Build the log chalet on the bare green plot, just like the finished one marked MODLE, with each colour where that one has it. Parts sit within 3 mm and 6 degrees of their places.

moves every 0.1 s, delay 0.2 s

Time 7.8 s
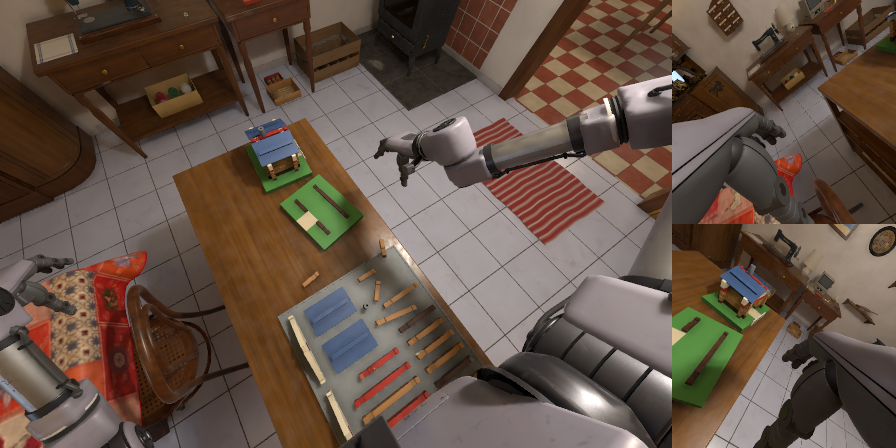C567 R542645354500600500449500586096t515488623i526605624m505606625r484606622l460602603e614548303 L354638273500600500551500414096t515512623i526395624m505394625r484394622l460398603e410632200 E468566

hold
R500497500 L500497500
R500490500e501491500 L500490500e500491500
R500482500e500482500 L500482500e500482500
R500477501e501478500 L500476501e500477500
R500478500e501479499 L500478500e500478501
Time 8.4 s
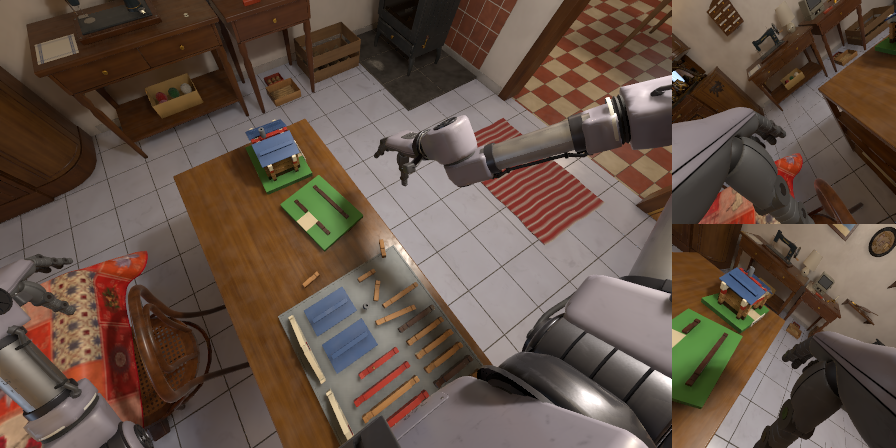C566 R539634353500600500448500586096t515488623i526605624m505606625r484606622l460602603e612539303 L352627271500600500551500414096t515512623i526395624m505394625r484394622l460398603e408624199 E468566

R500482500e499480501 L500482500e500481500
R500489500e498485502 L500489500e501486499
hold
hold
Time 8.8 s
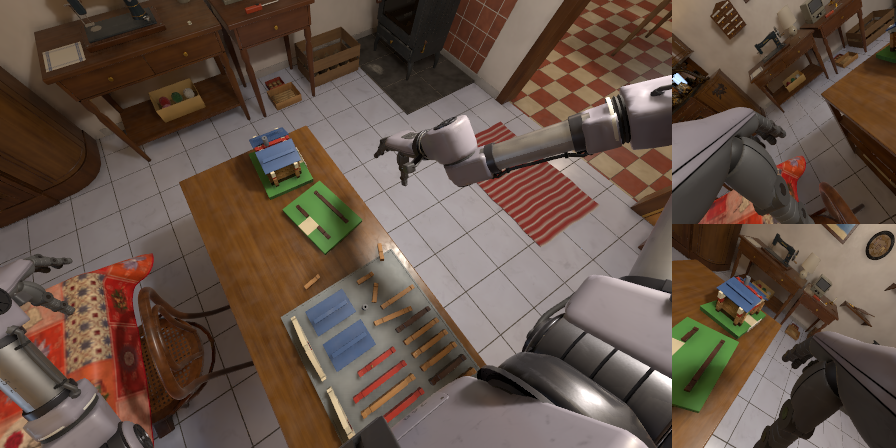C566 R540635357500600500447500585096t515488623i526605624m505606625r484606622l460602603e613538308 L354628272500600500553500415096t515512623i526395624m505394625r484394622l460398603e411623200 E468566

hold
R500499500
hold
hold
Lr501508501l500501501
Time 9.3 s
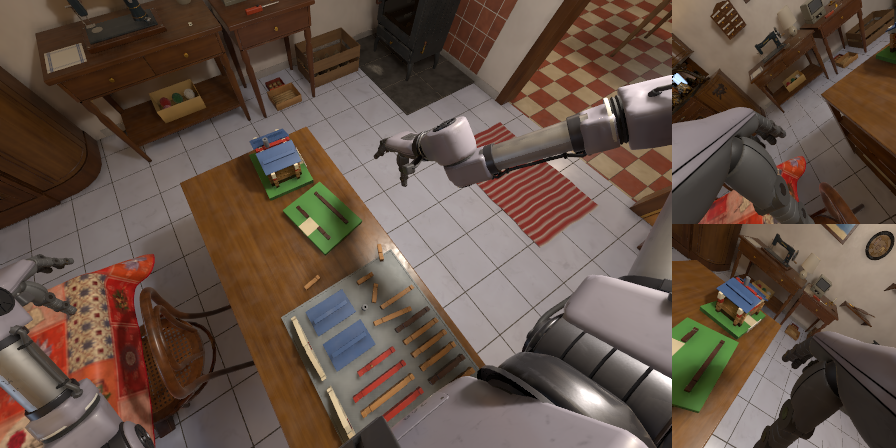C566 R544641356500600500448500586096t515488623i526605624m505606625r484606622l460602603e617544306 L357634274500600500552500414096t515512623i526395624m505394625r484394622l460398603e413629201 E468566

Lr503538496l504520506
Lr505562470l511551497
Lr504551450l512560470
Lr501524456l507538452
Ll502512465
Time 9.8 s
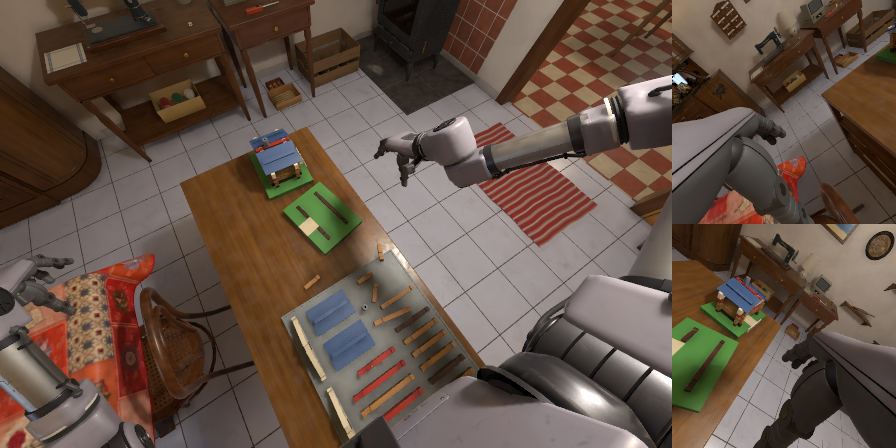C566 R544641356500600500448500586096t515488623i526605624m505606625r484606622l460602603e617544306 L357634274500600500552500414096t515512623i526395624m505394625r488437614l466425609e413629201 E468566

Lr500501493l500500486
Lr500499495l500500496
R499500500500500501500 Ll500499497
R493497497498500503500
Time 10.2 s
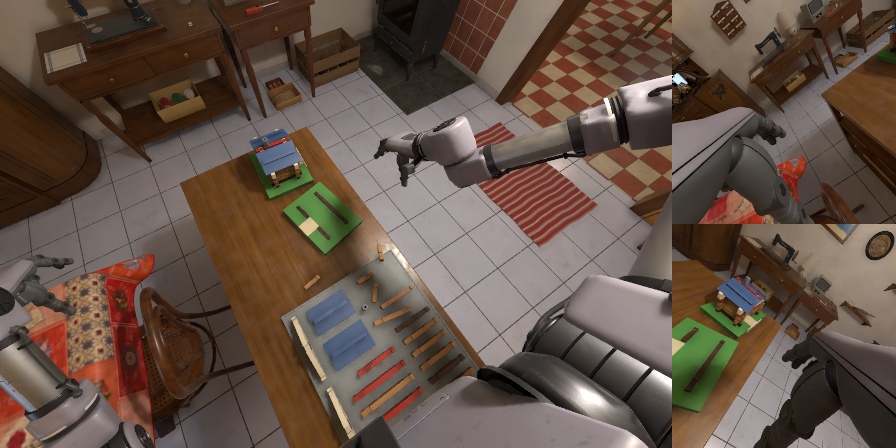C566 R544641356500600500448500586096t515488623i526605624m505606625r484606622l460602603e617544306 L357634274500600500552500414096t515512623i526395624m505394625r489461570l473463563e413629201 E468566

R484493493495500508500
R474489487491501514500
R466484480485501518500
R462478474481500520500
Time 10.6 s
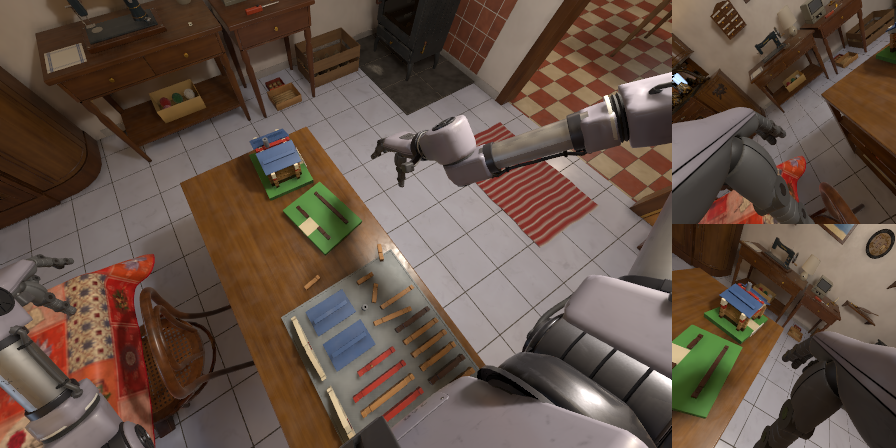C566 R538639354491599495448500586096t515488623i526605624m505606625r484606622l460602603e615542306 L357634274500600500552500414096t515512623i526395624m505394625r489460566l473462560e413629201 E468566

R461473468476500521500
R463468460471499520500
R469466457468498516500
R476466456467498512500
